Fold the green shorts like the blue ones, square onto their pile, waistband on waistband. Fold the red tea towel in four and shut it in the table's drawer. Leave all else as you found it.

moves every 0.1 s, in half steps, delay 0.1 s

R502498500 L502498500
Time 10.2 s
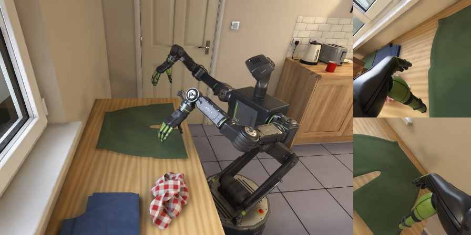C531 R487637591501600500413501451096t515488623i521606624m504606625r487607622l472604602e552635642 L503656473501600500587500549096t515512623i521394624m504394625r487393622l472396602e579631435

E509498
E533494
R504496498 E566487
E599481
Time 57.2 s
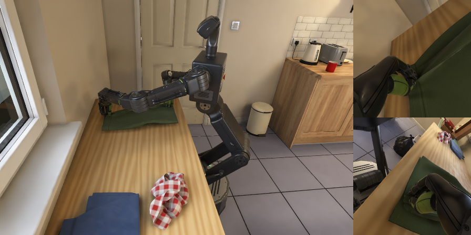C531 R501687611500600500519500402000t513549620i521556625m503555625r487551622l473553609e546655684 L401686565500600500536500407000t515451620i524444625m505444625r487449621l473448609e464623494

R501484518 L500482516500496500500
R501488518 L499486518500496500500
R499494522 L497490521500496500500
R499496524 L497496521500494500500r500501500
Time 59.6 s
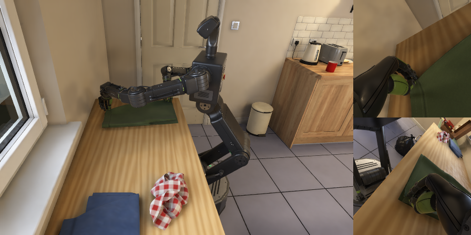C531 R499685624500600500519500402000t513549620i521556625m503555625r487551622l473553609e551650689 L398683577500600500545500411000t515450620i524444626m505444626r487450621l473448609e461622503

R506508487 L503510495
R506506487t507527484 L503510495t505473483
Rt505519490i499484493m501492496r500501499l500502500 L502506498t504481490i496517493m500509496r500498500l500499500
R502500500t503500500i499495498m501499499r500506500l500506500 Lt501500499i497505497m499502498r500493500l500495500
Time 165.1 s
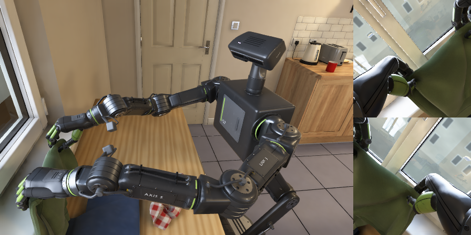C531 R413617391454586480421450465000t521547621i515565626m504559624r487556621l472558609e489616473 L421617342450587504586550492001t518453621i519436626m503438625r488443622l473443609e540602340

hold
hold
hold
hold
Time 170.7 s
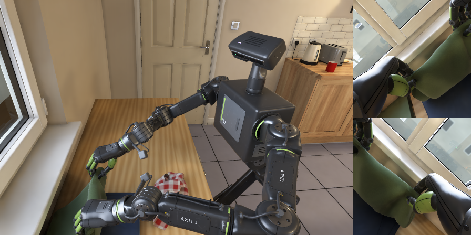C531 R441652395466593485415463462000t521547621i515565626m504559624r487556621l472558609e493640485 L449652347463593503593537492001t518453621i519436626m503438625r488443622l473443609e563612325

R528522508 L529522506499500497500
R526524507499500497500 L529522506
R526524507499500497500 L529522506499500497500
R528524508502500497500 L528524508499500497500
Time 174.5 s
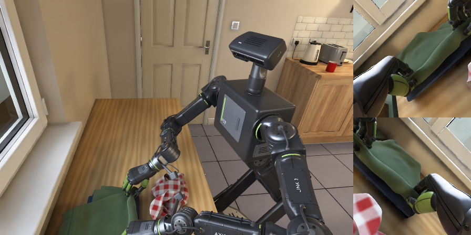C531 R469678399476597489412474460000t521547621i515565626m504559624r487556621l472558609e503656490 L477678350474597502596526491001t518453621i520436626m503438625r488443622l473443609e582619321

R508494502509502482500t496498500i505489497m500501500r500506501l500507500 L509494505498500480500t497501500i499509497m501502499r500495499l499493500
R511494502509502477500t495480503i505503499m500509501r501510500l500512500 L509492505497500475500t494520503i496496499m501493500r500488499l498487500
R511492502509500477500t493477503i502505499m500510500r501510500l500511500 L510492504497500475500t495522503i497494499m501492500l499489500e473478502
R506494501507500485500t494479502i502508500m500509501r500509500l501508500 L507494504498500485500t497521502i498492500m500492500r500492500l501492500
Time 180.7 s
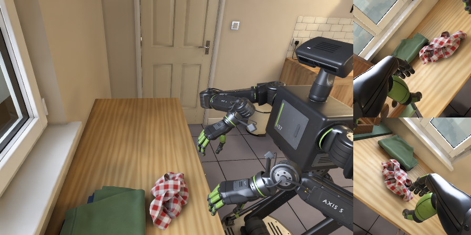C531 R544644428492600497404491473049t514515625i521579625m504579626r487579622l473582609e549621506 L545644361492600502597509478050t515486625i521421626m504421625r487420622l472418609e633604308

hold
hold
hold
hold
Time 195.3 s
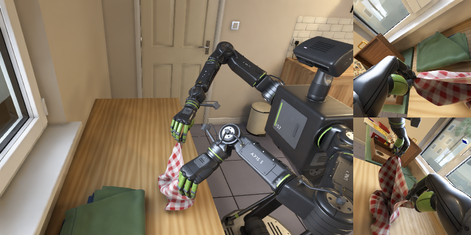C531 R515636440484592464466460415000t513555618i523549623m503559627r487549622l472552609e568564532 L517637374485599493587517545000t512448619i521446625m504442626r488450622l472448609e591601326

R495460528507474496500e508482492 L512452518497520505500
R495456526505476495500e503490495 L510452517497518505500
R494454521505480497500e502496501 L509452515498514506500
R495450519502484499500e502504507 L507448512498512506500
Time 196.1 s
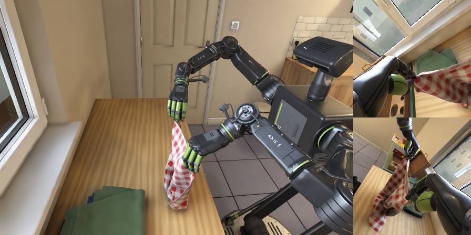C531 R512615449496594465491465407000t513555618i523549623m503559627r487549622l472552609e570563534 L519615380475597494593526525000t512448619i521446625m504442626r488450622l472448609e594592325

R496446515498488499500e492516506 L504446509498510508500
R496446515498488499500e491516502 L504446509498510508500
R496448515500488500500e491512495 L506446510500510506500
R496446515500488500500 L506446510498510506500
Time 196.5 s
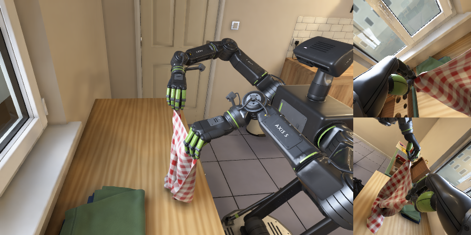C531 R510604453500593464499464407000t513555618i523549623m503559627r487550622l472552609e569566535 L520604382470595495594531517000t512448619i521446625m504442626r488450622l472448609e595588325

R496444515498488499500 L506444510498510508500
R498446516498488499500 L506446510498510508500
R498450514499490502500 L506450510500510506500
R497460510499492502500 L504460507501508504500
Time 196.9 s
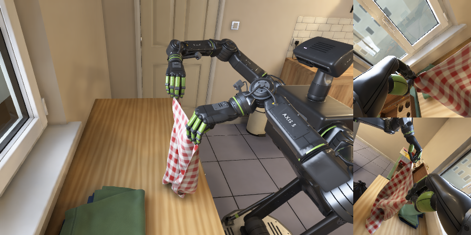C531 R509592456503593463508463408000t513555618i523549623m503559627r487550622l472552609e567565532 L520592385465594496593535510000t512448619i521446625m504442626r488450622l472448609e595584326

R498470508498494499500 L503470505499504504500
R501484504 L503484503499502502500
R503494503500498500500
hold
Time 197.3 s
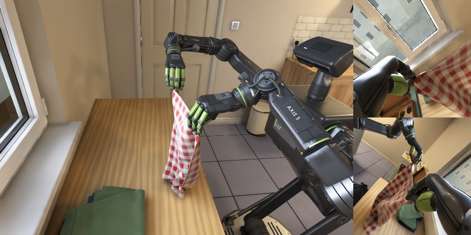C531 R509587458505593462511462408000t514556618i522546622m503559627r487550622l472552609e566564530 L520587386463593497593537507000t512448619i521446625m504442626r488450622l472448609e595583327

R502498499
hold
hold
L502498499
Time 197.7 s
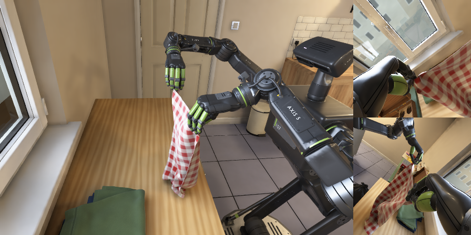C531 R509587457505593462512462408000t514556618i522546622m503559627r487550622l472552609e566564530 L520587386463593497593537507000t512448619i521446625m504442626r488450622l472448609e595583327

hold
hold
hold
hold
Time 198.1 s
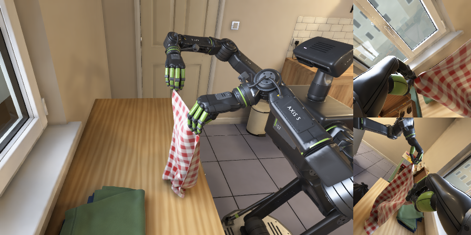C531 R509587457505593462512462408000t514556618i522546622m503559627r487550622l472552609e566564530 L520587385463593497593537507000t512448619i521446625m504442626r488450622l472448609e595583327

hold
hold
E495492
E485477
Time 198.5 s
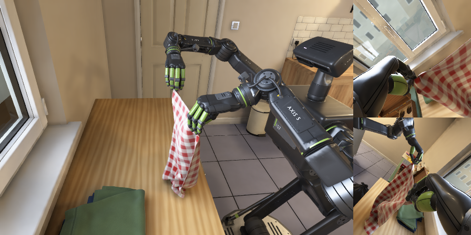C531 R509587457505593462512462408000t514556618i522546622m503559627r487550622l472552609e566564530 L520587385463593497593537507000t512448619i521446625m504442626r488450622l472448609e595583327

E476464
E478467
hold
hold
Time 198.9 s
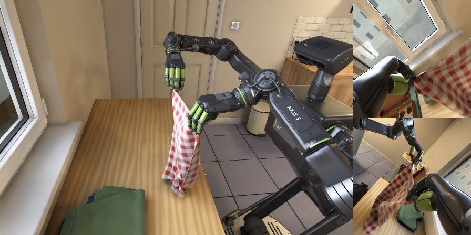C531 R509587457505593462512462408000t514556618i522546622m503559627r487550622l472552609e566564530 L520587385463593497593537507000t512448619i521446625m504442626r488450622l472448609e595583327

hold
hold
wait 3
B500497500
B500489500
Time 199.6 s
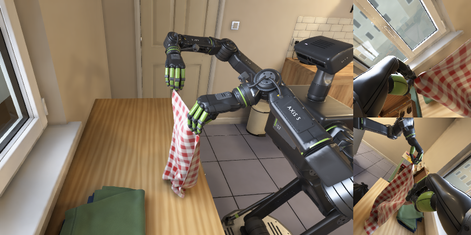C531 R509587458505593462512462408000t514556618i522546622m503559627r487550622l472552609e566564530 L520587385463593497593537507000t512448619i521446625m504442626r488450622l472448609e595583327

B499478501
B499468501
L502496514 B499459500
B499452500
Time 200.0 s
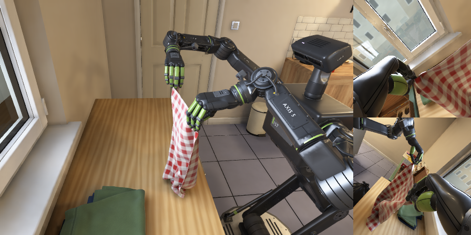C531 R507587467505593463512462408000t514556618i522546622m503559627r487550622l472552609e564564543 L519587395463593498593537507000t512448619i521446625m504442626r488450622l472448609e593582340

B498446501
B498443502
B499441501
R504496501 B499442501
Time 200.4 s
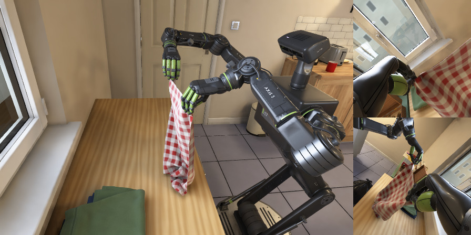C531 R504587492505593463512462408000t514556618i522546622m503559627r487550622l472552609e561564567 L516587420463593497593537507000t512448619i521446625m504442626r488450622l472448609e591583364

B499445501
B499450501
B499456501
B499464501
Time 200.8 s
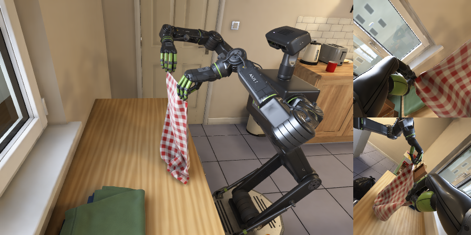C531 R500587516505592462512462408000t514556618i522546622m503559627r487550622l472552609e557564589 L512587444463593497593537507000t512448619i521446625m504442626r488450622l472448609e588583387

B499473500
B499483500
B499493500
B497495500
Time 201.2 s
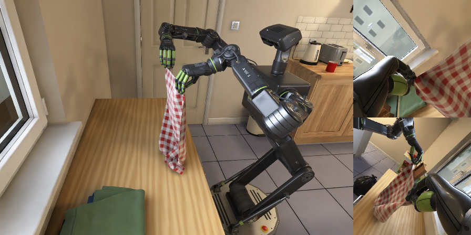C531 R499587526505592462512462408000t514556618i522546622m503559627r487550622l472552609e556564597 L511587454463593497593537507000t512448619i521446625m504442626r488450622l472448609e587583395

B493489500
B488481500
B483472500
B478464500
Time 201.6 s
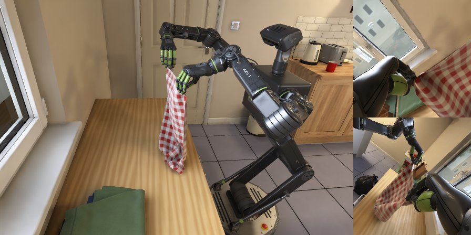C531 R502587530505593463513463408000t514556618i522546622m503559627r487550622l472552609e560564607 L514588457463593498593537508000t512448619i521446625m504442626r488450622l472448609e590583403

B474458500
B472453500
B470449500
B467446500
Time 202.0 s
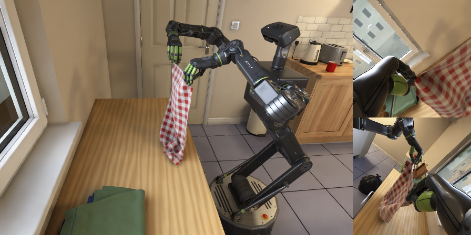C531 R510587553505593463513462408000t514556618i522546622m503559627r487550622l472552609e568564629 L523587481463593497593537507000t512448619i521446625m504442626r488450622l472448609e599583426

B465444500
B465442500
B465442500
B465443500
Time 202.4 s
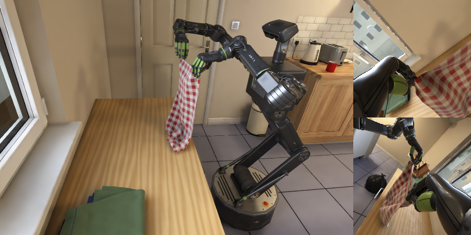C531 R521587580505593463513462408000t514556618i522546622m503559627r487550622l472552609e579564656 L533587508463593497593537508000t512448619i521446625m504442626r488450622l472448609e610583453

B466445500
B469449500
B472453500
B475459500
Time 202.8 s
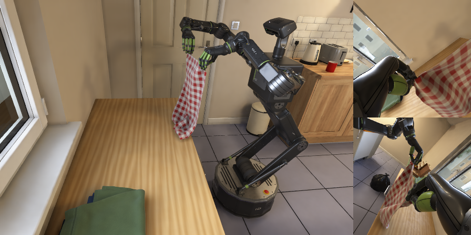C531 R531587606505592462512462408000t514556618i522546622m503559627r487550622l472552609e589564681 L544587534463593497593537507000t512448619i521446625m504442626r488450622l472448609e620583478

B479465500
B483472500
B487479500
B492487500
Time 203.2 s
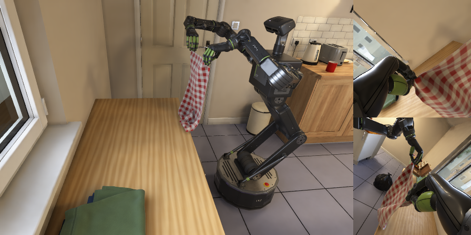C531 R537587622505592462512462408000t514556618i522546622m503559627r487550622l472552609e594564695 L550587550463593497593537507000t512448619i521446625m504442626r488450622l472448609e625583492

hold
hold
hold
hold
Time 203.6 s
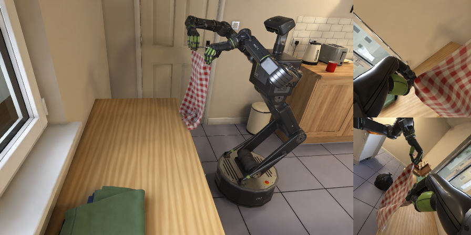C531 R538587623505593463512462408000t514556618i522546622m503559627r487550622l472552609e595564696 L550587551463593497593537508000t512448619i521446625m504442626r488450622l472448609e626583493

hold
hold
hold
hold
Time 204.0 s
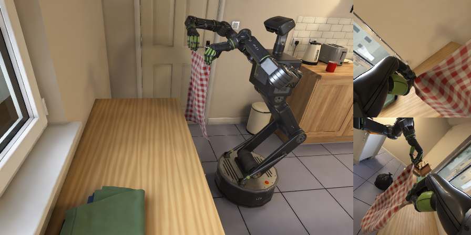C531 R538587624505593462513462408000t514556618i522546622m503559627r487550622l472552609e595564696 L551587552463593497593537507000t512448619i521446625m504442626r488450622l472448609e626583494

hold
hold
hold
hold
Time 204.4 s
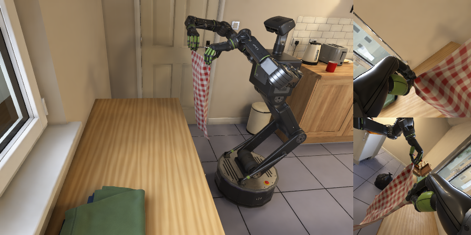C531 R538587624505593463512462408000t514556618i522546622m503559627r487550622l472552609e595564696 L550587552463593497593537508000t512448619i521446625m504442626r488450622l472448609e626583494

hold
hold
hold
hold
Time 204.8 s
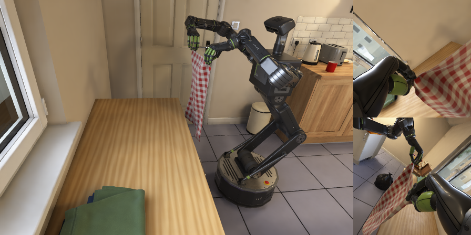C531 R538587624505593462512462408000t514556618i522546622m503559627r487550622l472552609e595564696 L551587552463593497593537508000t512448619i521446625m504442626r488450622l472448609e626583494

hold
hold
hold
hold
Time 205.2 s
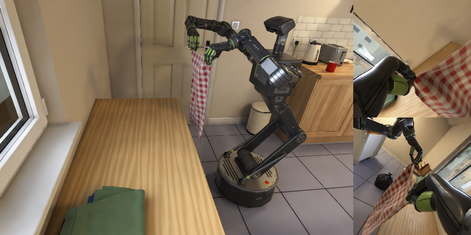C531 R538587624505593462512462408000t514556618i522546622m503559627r487550622l472552609e595564696 L551587552463593497593537508000t512448619i521446625m504442626r488450622l472448609e626583494

hold
hold
hold
hold
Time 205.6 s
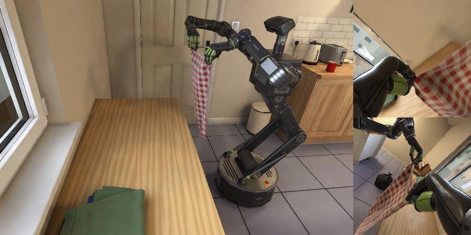C531 R538587624505593462512462408000t514556618i522546622m503559627r487550622l472552609e595564696 L551587552463593497593537508000t512448619i521446625m504442626r488450622l472448609e626583494

hold
hold
hold
hold
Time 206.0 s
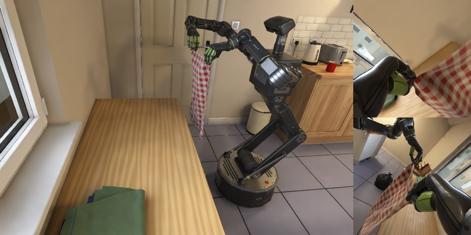C531 R538587624505593462512462408000t514556618i522546622m503559627r487550622l472552609e595564696 L551587552463593497593537508000t512448619i521446625m504442626r488450622l472448609e626583494

hold
hold
hold
hold
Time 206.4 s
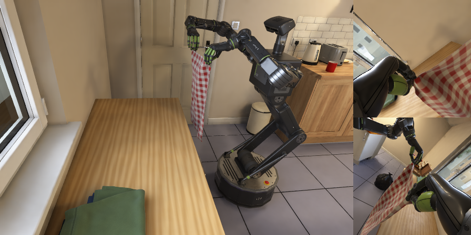C531 R538587624505593462512462408000t514556618i522546622m503559627r487550622l472552609e595564696 L551587552463593497593537508000t512448619i521446625m504442626r488450622l472448609e626583494

hold
hold
hold
hold
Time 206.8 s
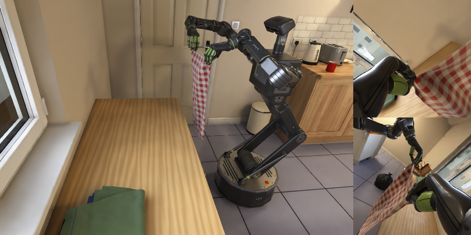C531 R538587624505593462512462408000t514556618i522546622m503559627r487550622l472552609e595564696 L551587552463593497593537508000t512448619i521446625m504442626r488450622l472448609e626583494

hold
hold
hold
hold
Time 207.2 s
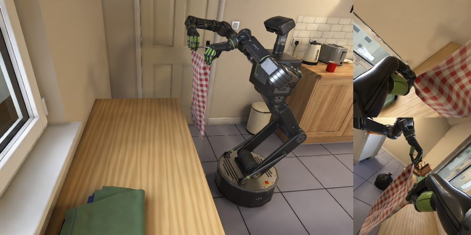C531 R538587624505593462512462408000t514556618i522546622m503559627r487550622l472552609e595564696 L551587552463593497593537508000t512448619i521446625m504442626r488450622l472448609e626583494

hold
hold
hold
hold
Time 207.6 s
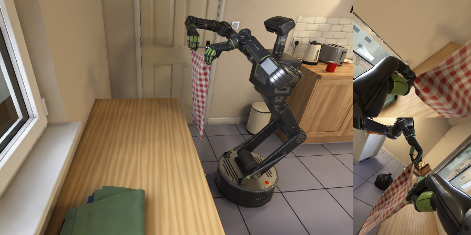C531 R538587624505593462512462408000t514556618i522546622m503559627r487550622l472552609e595564696 L551587552463593497593537508000t512448619i521446625m504442626r488450622l472448609e626583494

hold
hold
hold
hold
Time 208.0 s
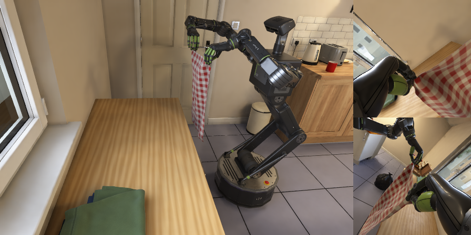C531 R538587624505593462512462408000t514556618i522546622m503559627r487550622l472552609e595564696 L551587552463593497593537508000t512448619i521446625m504442626r488450622l472448609e626583494

hold
hold
hold
hold
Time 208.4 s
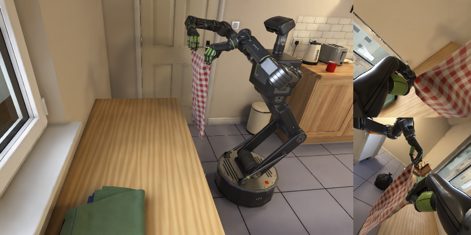C531 R538587624505593462512462408000t514556618i522546622m503559627r487550622l472552609e595564696 L551587552463593497593537508000t512448619i521446625m504442626r488450622l472448609e626583494

hold
hold
hold
hold
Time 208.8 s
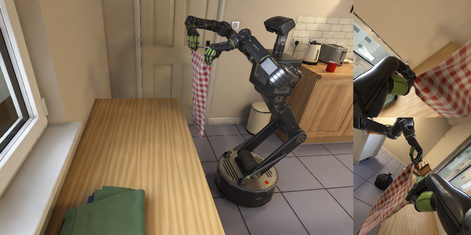C531 R538587624505593462512462408000t514556618i522546622m503559627r487550622l472552609e595564696 L551587552463593497593537508000t512448619i521446625m504442626r488450622l472448609e626583494

hold
hold
hold
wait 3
R502510502502500502500 L502510502
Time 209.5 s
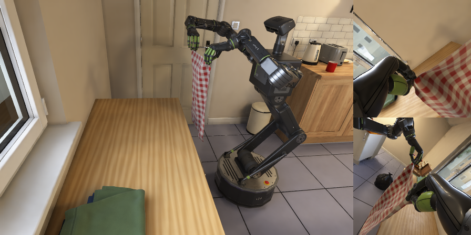C531 R538587624505593462512462408000t514556618i522546622m503559627r487550622l472552609e595564696 L551587552463593497593537508000t512448619i521446625m504442626r488450622l472448609e626583494

R501526504501500504500 L499524504500500498500
R501538508503500507500 L499538506501500496500
R498546510505500507500 L499548508501500496500
R498552510505502507500 L497554508501500496500
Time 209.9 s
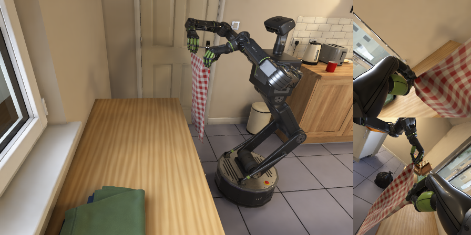C531 R538594625502593464514464408000t514556618i522546622m503559627r487550622l472552609e595567699 L550594553465594497593535508000t512448619i521446625m504442626r488450622l472448609e625586493

R499556508503502509500 L497554506501500494500
R499554508505500509500 L497554508501502494500
R498554510505500509500 L497554508501502494500
R498554510505500509500 L497552506499500496500e493516503
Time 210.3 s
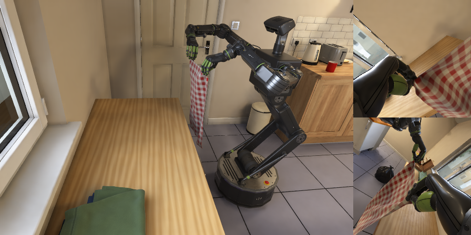C531 R536606627496594467515468406000t514556618i522546622m503559627r487550622l472552609e596571703 L549607554469595498595531507000t512448619i521446625m504442626r488450622l472448609e623592493

R500552510505502509500e497526516 L497552508501500496500e494516499
R501552508505502509500 L497552508501500496500
R498552510503500509500 L497552508501500496500
R499538508503500507500 L499540506501500496500
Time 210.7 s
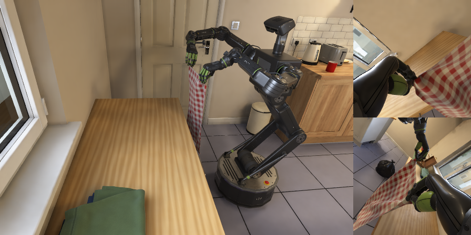C531 R536619629489595471516472405000t514556618i522546622m503559627r487550622l472552609e596576707 L548619556472596498596528508000t512448619i521446625m504442626r488450622l472448609e622596493

R501528504 L499528504
R504512501502500502500 L502512502
R502502500
L502498498
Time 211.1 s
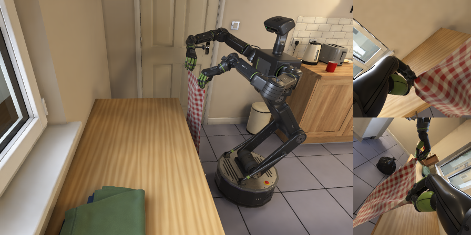C531 R535624630487595472517474405000t514556618i522546622m503559627r487550622l472552609e596577708 L547624557474596498596526508000t512448619i521446625m504442626r488450622l472448609e622598494

hold
hold
hold
hold
